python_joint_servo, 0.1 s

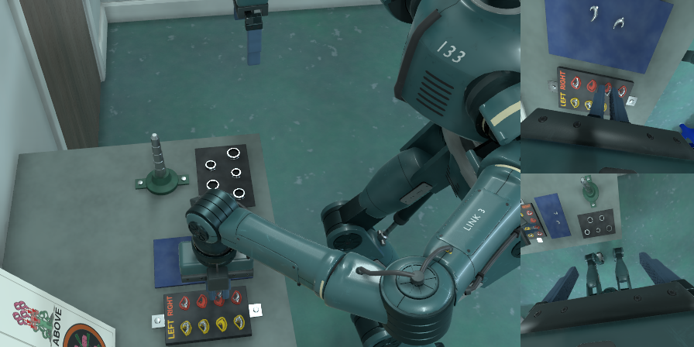R joints 105 26 -69 96 -72 115 -103, 406 -91 313, 0 0 -100, 0 -100 0, 110. L joints 87 41 -96 88 -93 81 132, 513 214 36, 0 0 -100, -100 9 0, 10. Torso joints 332. Base. Camera 562 753 978, -14 -63 -77, -98 20 1
right.servo_j([1.830, 0.454, -1.202, 1.676, -1.260, 2.011, -1.805])
right.gripper.move(0.110)
left.servo_j([1.510, 0.716, -1.681, 1.535, -1.616, 1.419, 2.305])
left.gripper.move(0.010)
torso.move(0.332)
base.move(0.000, 0.000, 0.000)

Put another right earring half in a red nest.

left.servo_j([1.495, 0.720, -1.683, 1.530, -1.625, 1.407, 2.376])
left.gripper.move(0.008)
